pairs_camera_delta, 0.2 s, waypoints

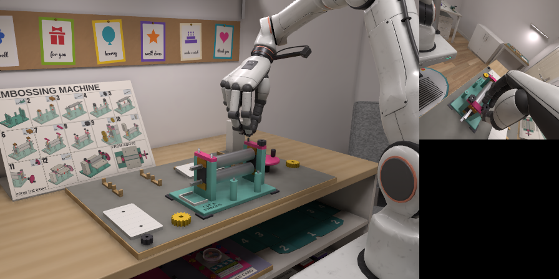R 106 -33 1020, -3 97 24, -63 17 -76, 15, tips 21 47 176, 34 83 178, 9 83 177, -15 61 80, -31 59 72. Base. Camera 415, 2 -96 -27

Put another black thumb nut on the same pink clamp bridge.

position x=+1 y=+0 z=+0 rotation rx=+0.2 ry=+0.2 rz=-0.4 grip=-15 thumb thumb_x=+1 thumb_y=+9 thumb_z=-2 index index_x=-1 index_y=-4 index_z=-1 middle middle_x=+0 middle_y=-3 middle_z=-1 ring ring_x=+0 ring_y=+0 ring_z=+0 little little_x=+1 little_y=-1 little_z=+1
